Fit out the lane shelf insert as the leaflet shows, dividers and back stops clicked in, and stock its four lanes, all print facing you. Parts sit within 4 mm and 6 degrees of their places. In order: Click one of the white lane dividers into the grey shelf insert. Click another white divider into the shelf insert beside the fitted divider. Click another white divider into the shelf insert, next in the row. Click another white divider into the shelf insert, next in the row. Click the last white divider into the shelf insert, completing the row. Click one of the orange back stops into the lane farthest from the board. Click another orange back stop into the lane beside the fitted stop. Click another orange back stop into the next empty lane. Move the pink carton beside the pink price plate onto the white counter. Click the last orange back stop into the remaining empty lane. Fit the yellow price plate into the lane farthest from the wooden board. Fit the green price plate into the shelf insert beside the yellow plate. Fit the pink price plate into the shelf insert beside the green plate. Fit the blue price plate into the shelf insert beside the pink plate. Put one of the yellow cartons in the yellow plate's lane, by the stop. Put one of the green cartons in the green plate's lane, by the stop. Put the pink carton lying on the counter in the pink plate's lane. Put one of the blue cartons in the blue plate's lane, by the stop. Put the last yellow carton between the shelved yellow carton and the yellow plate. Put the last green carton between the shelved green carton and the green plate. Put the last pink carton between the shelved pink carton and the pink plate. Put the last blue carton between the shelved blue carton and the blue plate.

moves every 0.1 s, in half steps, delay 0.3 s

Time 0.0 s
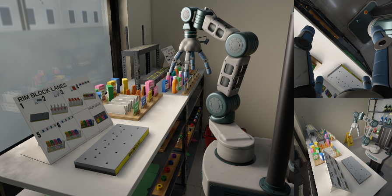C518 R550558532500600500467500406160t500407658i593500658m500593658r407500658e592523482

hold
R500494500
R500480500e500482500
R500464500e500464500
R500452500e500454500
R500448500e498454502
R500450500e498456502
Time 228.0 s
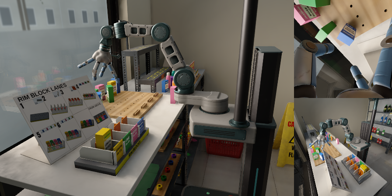C518 R425571579467594508477500403063t500459657i624500639m500541657r376500638e517512560

R487558551
R494550524
R499532506
hold
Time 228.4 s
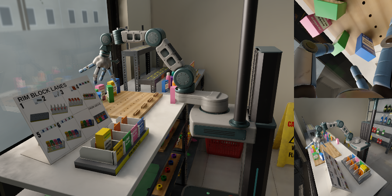C518 R420583600467594507479500402063t500459657i624500639m500541657r376500638e510519572

R500502500
hold
hold
hold
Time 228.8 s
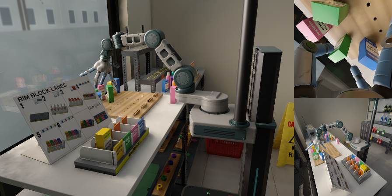C518 R419589602466594507479500402063t500459657i624500639m500541657r376500638e509520574

hold
Rt500505500m500496501
hold
Rt500505500m500496500
Rt500501500
Rt500506498i499500500m500490497r501500501
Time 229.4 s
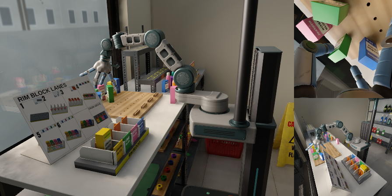C518 R419589602466594507479500402063t500459657i624500639m500541657r376500638e509520574

Rt500502500i501500499m500497500r500500499
Rt500507498i498500501m500491497r501500501
Rt500498501i501500499m500502501r499500499
R496502502t500498501
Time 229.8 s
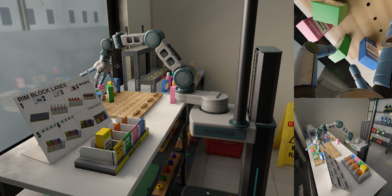C518 R419589602466594507479500402050t500465657i623500639m500535657r376500639e509520574

R486504505
R471510509
R457520512500502498500
R459528512
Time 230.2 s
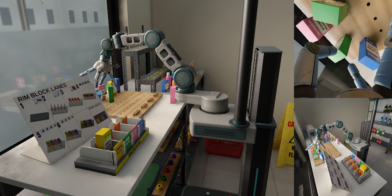C518 R419589602466594507479500402046t500467657i623500638m500532656r376500638e509521574

R471534505
R488534503500500502500
R496530502
R500520502
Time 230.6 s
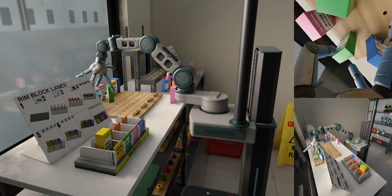C518 R411593604468594507479500402048t500466658i624500638m500534657r376500638e501529576

R500508500
hold
hold
Rt500511500m500489500
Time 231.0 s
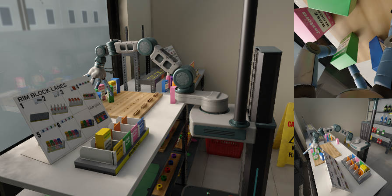C518 R410599604467594507479500402048t500466658i624500638m500534657r376500638e499531576

Rt500507498i498500502m500490497r502500501
Rt500504500i501500500m500497500r501500500
Rt500503501m500497501r499500500
Rt500503501m500499502
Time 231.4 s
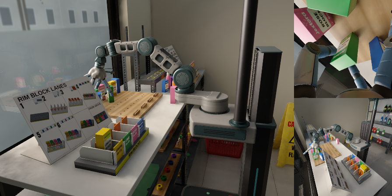C518 R410599604467594507479500402048t500467658i624500638m500533657r376500638e499531576

Rt500503500m500496501
Rt500509495i498500502m500486493r503500503
Rt500517491i495500505m500474486r505500505
Rt500515492i493500506m500477487r507500506
